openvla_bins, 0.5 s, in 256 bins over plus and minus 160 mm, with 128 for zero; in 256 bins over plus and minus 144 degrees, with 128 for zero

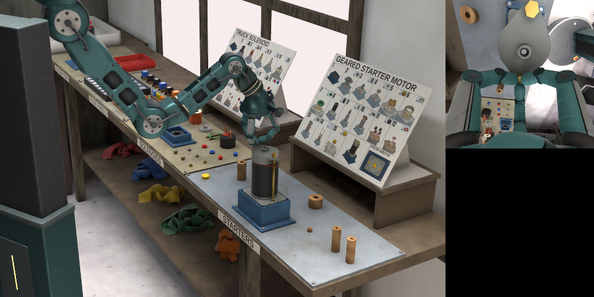R 96 -16 1875, 0 92 40, -99 5 -11, 8, tips 0 -12 137, 10 6 137, -12 7 138. Base. Camera 951, 0 -92 -40

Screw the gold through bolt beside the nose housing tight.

128 129 129 128 128 128 29 128 125 127 132 131 128 124 130 128 128 128 128
